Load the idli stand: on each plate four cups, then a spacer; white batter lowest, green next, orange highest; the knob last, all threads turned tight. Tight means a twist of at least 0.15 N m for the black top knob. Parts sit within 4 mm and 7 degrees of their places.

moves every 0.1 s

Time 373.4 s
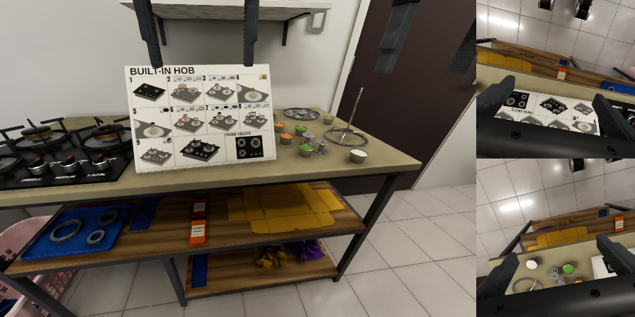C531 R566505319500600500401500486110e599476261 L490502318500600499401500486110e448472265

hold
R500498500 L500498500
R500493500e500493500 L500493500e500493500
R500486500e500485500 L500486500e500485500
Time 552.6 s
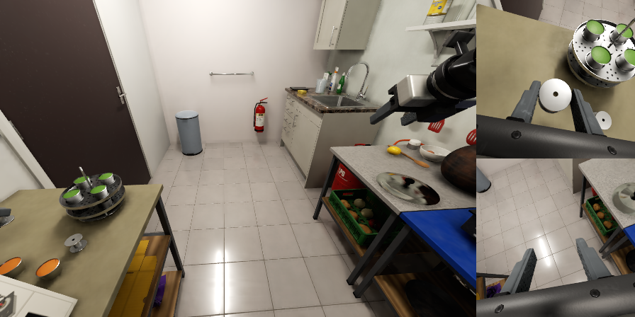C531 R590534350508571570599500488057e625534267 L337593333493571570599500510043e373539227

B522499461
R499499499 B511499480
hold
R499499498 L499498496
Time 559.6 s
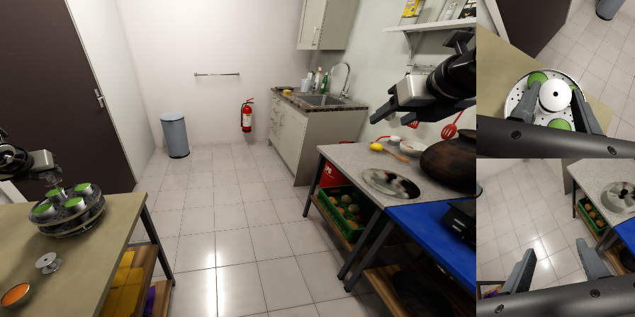C531 R590533351508571570599500488057e625534267 L353581362464571561586500551043e380538257

L500506499
L500505499
hold
hold
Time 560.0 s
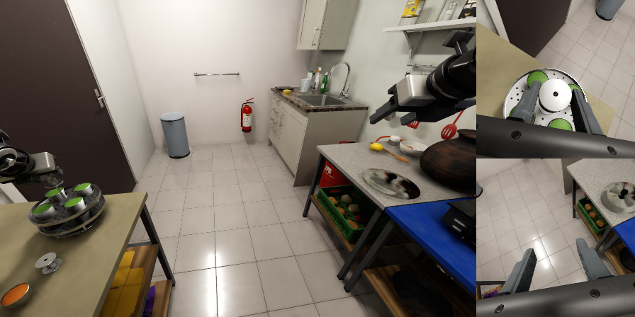C531 R590533351508571570599500488057e625534267 L353582362464571561586500551043e380538257

L500507500
L500517500e501502502
L501527500
L501532499
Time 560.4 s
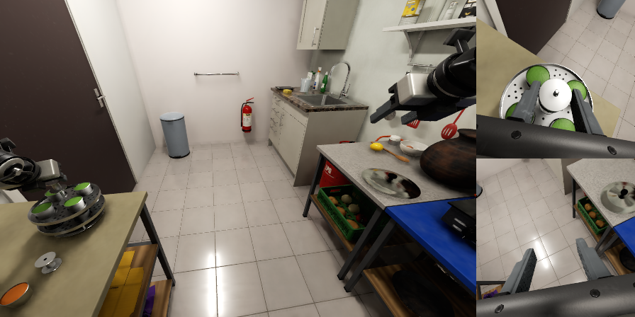C531 R590533351508571570599500488057e625534267 L353590362464570561586500551043e381539257

L501532499
L501529499
L501519499
L501512500
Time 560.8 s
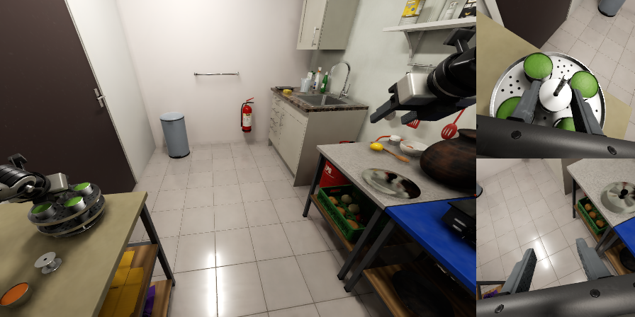C531 R590533351508571570599500488057e625534267 L353600362464571561586500551043e382544259

L501507500
L500502500500501500510
L500500499
hold
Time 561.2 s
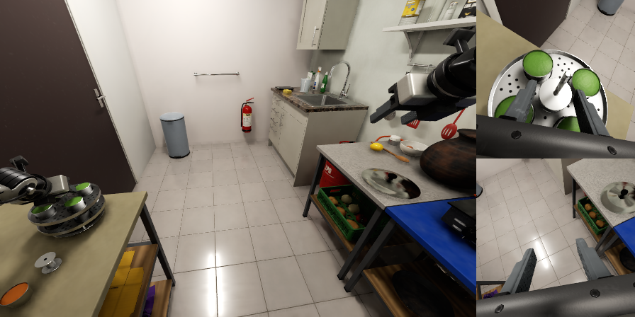C531 R590533351508571570599500488057e625534267 L353601361464571561586500551053e382544259

L500500500
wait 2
L500492500
L501482500
L506471498500502500500
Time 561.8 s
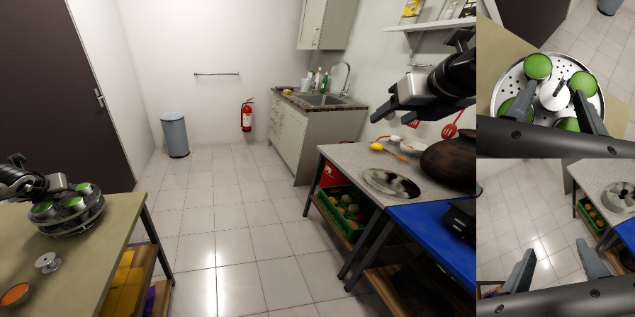C531 R590533351508571570599500488057e625534267 L353598362464571561586500551053e382543258

L513465494500505500500
L523463489500507500500
L532464485500508500500
L539468482500508500500
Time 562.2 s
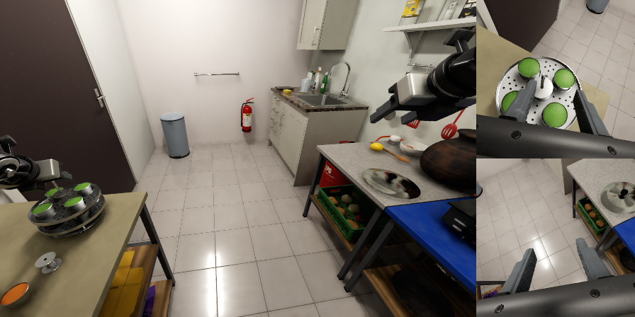C531 R590533351508571570599500488057e625534267 L363583357470571564591500542053e377537250

L542471481500508500500e492488480
L543473480500508500500e494489483
L543474480500507500500e495491485
L544474480499507499500
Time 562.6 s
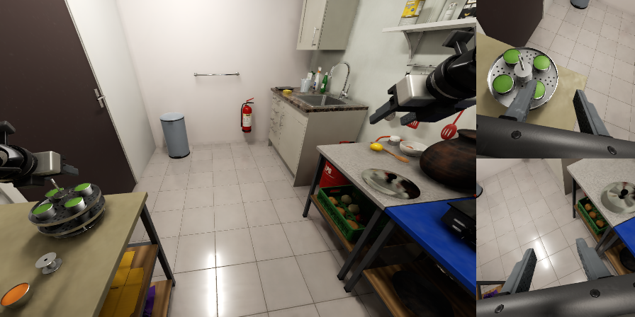C531 R590533351508570570599500488057e625534267 L380571349477570567595500532053e375534242

L544474480499508499500
L544474480500508500500
L543474481500508500500
L539477482500507499500
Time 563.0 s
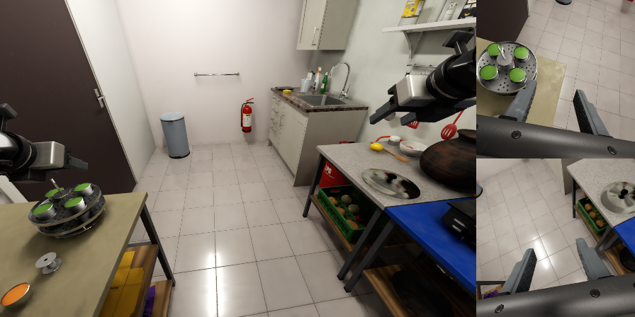C531 R590533351508571570599500488057e625534267 L399560340485570569598500521053e374531239

L533480485500506499500
L524486489499504500500
L517490493499503500500
L509495497
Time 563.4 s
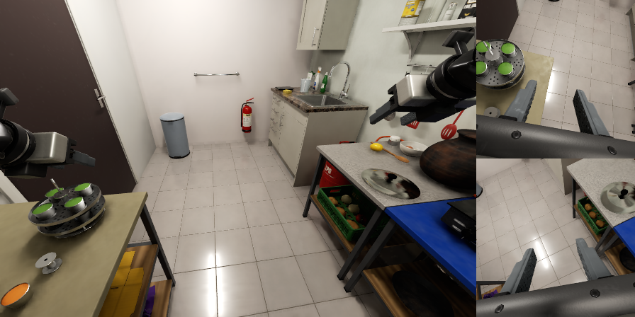C531 R590533351508571570599500488057e625534267 L410553335489571570599500515053e374530240

hold
hold
hold
R505505497500501500500
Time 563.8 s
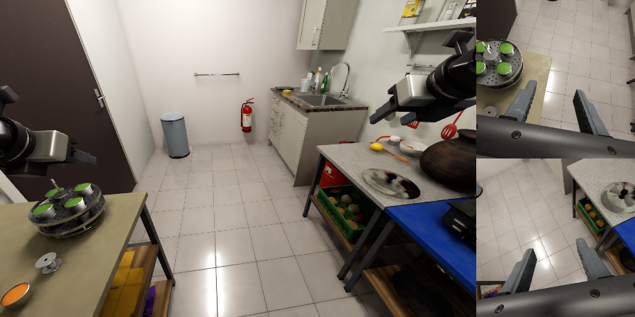C531 R590533350508570570599500488057e625534267 L411553335490571570599500514053e374530240

R512512493501502500500
R519519488502502500500
R524525484503503500497
R529530481503504499500
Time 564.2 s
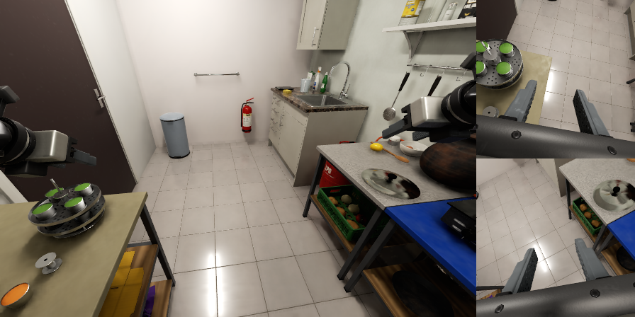C531 R599542345512568572599500484054e630530252 L411553335490571570599500514053e374530240

R532533479503504499500
R533534479504503499500
R533535478504502500500e494480452
R531536478504502500500
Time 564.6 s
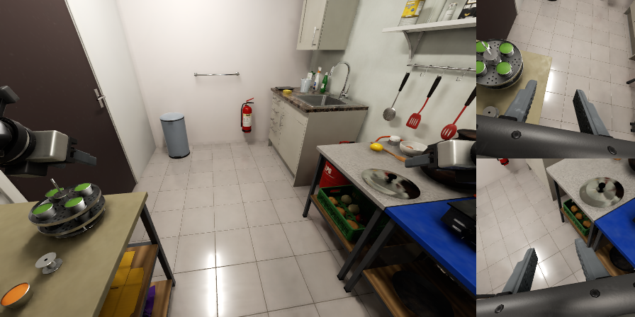C531 R613557336516564575598500479054e629519229 L411553335490571570599500514053e374530240

R530535478505501499500
R529535478505499499500
R527534480505497499500
R524529485504495499500
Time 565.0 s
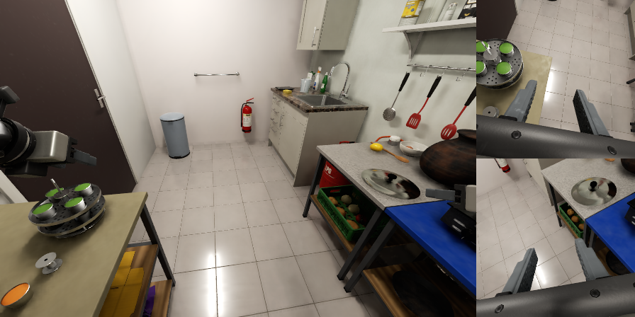C531 R625572327515558580598500481054e626516216 L411553335490571570599500514053e374530240

R520523491503491499500
R516516499503487500500
R513510505503485500500
R512505510503484500500
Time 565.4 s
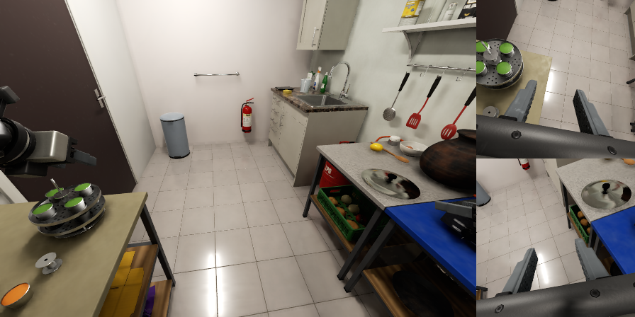C531 R632578327500554584600500500054e625510219 L411553335490571570599500514053e374530240

R511503511502483500500
R509503510502484500500
R508504508502486501500
R507503506502490501500
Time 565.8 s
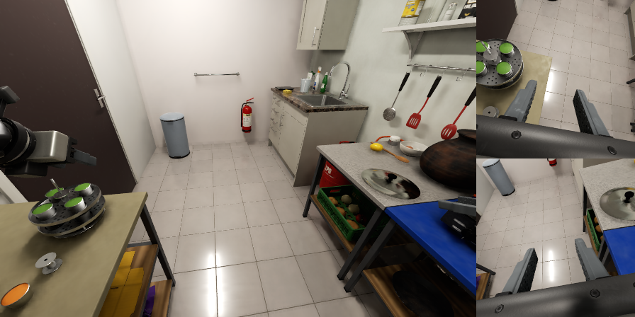C531 R636580331481552583597500522054e625504234 L411553335490571570599500514053e374530240

R505502504501493500500
R502501502500496500500
R501500501
hold
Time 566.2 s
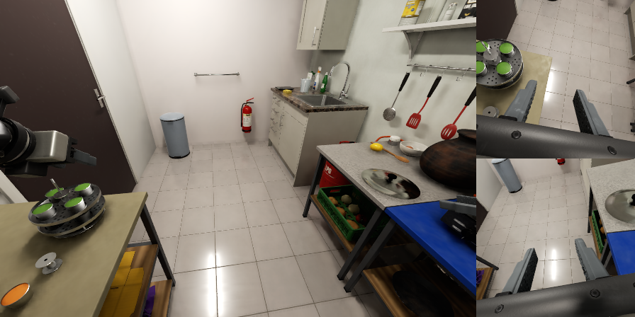C531 R637580332477551582596500527054e626505237 L411553335490571570599500514053e374530240

hold
hold
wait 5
Re503508492
Re504513487
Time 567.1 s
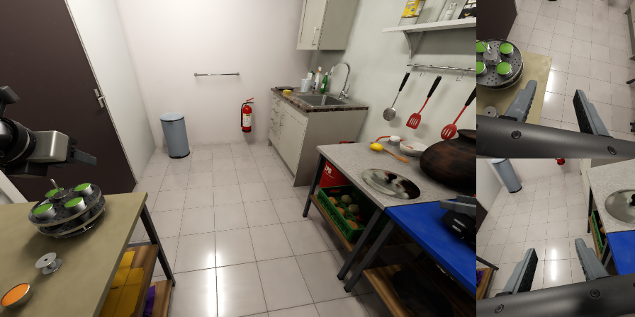C531 R637580332477551583596500527054e626506235 L411553335490571570599500514053e374530240

Re504514487
Re503512489
Re503512490 L500500500
Re503513491
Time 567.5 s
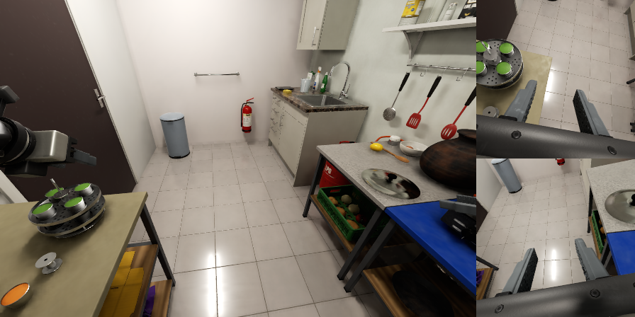C531 R637580332477551583596500527054e628512230 L411553335490571570599500514053e374530240

Re502512491
Re502512492
hold
hold
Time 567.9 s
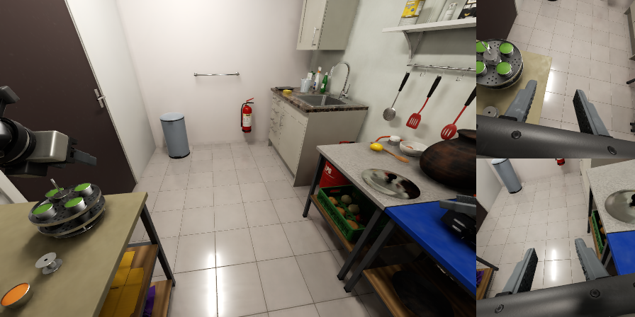C531 R637580332477551583596500527054e628516227 L411553335490571570599500514053e374530240

hold
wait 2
B505500500
B514500500
B524500500
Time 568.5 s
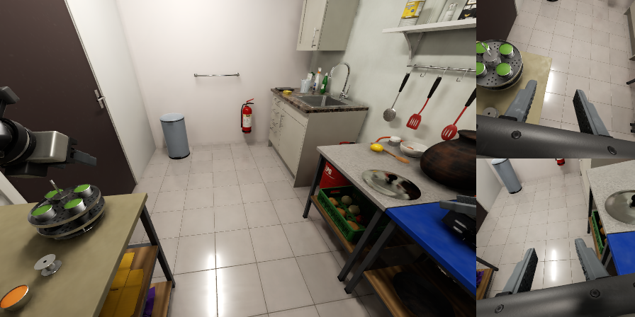C531 R637580332477551583596500527054e628516228 L411553335490571570599500514053e374530241

B534500500
B543500501
B551500501
B557500501
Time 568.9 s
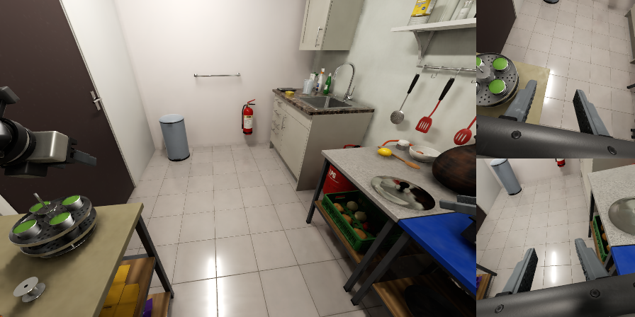C531 R637580332477551583596500527054e628516228 L411553335490571570599500514053e374530240

B562500500
B566500500
B569500500
B570500501
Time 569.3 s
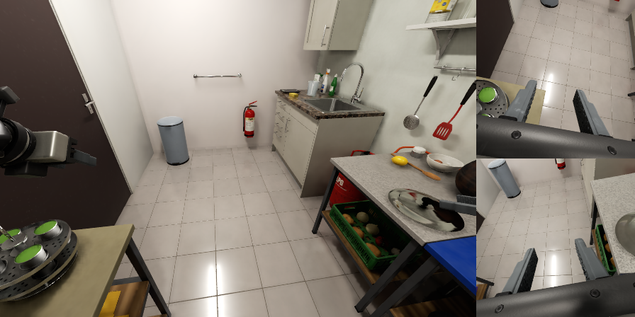C531 R637580332477551583596500527054e628516227 L411553335490571570599500514053e374530240

B569500501
B567500501
B564500500
B559500500
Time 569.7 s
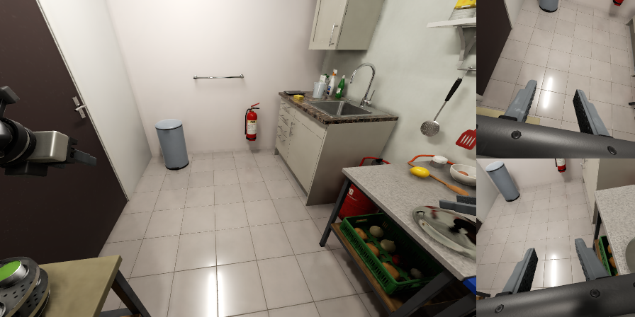C531 R637580332477552582596500527054e628516227 L411553335490571570599500514053e374530240

B552500500
B544500501
R500499499 B536500501
B527500500
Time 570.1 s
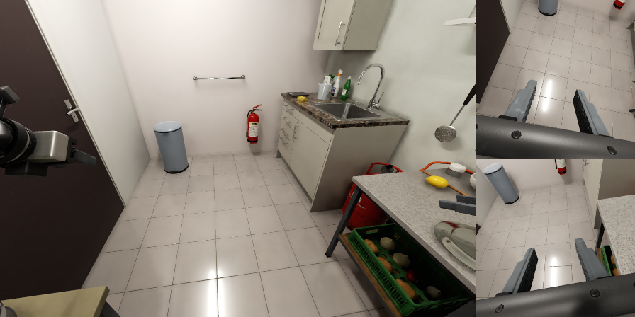C531 R637580332477552582596500527054e628516227 L411553335490571570599500514053e374530240

B518500500
hold
B501500502
B499500505
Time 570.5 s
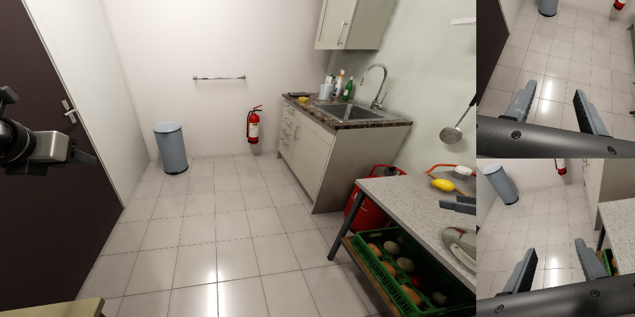C531 R637580332477552582596500527054e628516227 L411553335490571570599500514053e374530240

B500500509
B501500513
B501500518
B500500522
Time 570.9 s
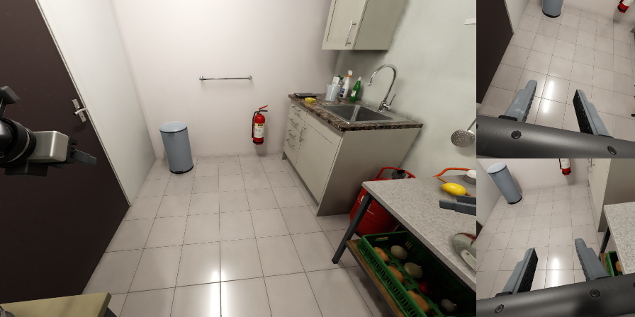C531 R637580332477551583596500527054e628516227 L411553335490571570599500514053e374530240

R499500501 L499500499 B500500526
B500500530
B500500534
B500500537
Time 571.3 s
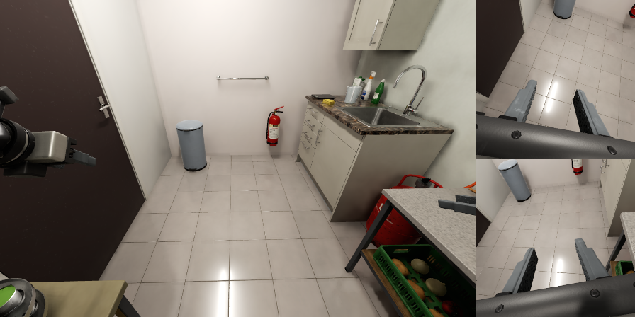C531 R637580332477551583596500527054e628516228 L410553334490571570599500514053e374530240

B500500541
B500500545
B500500549
B500500552
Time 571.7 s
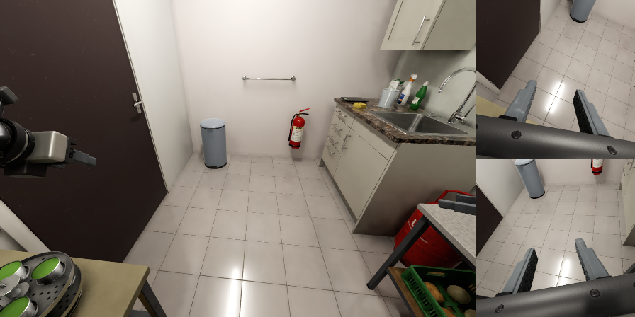C531 R637580332477551583596500527054e628516228 L410553334490571570599500514053e374530240

B500500555
B500500558
R499500500 L499500500 B500500561
B500500564
